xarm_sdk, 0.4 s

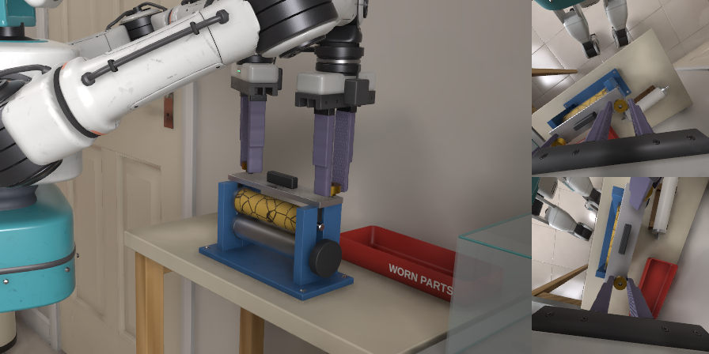R 492 -161 972, 0 0 -100, 93 36 0, 31. L 442 16 973, 0 0 -100, 17 98 0, 37. Base. Camera -11 -968 1201, 43 87 -23, 90 -43 3
right.set_servo_cartesian([491.9, -161.0, 971.7, -180.0, 0.0, 111.1])
right.set_gripper_position(205)
left.set_servo_cartesian([442.0, 15.8, 972.9, -179.9, 0.1, 170.1])
left.set_gripper_position(245)
base.move(0.0, 0.0, 0.0)

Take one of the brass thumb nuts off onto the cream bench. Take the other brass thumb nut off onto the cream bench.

right.set_servo_cartesian([491.9, -161.0, 971.7, -180.0, 0.0, 115.2])
right.set_gripper_position(119)
left.set_servo_cartesian([442.2, 15.8, 972.7, -179.9, 0.1, 174.1])
left.set_gripper_position(119)
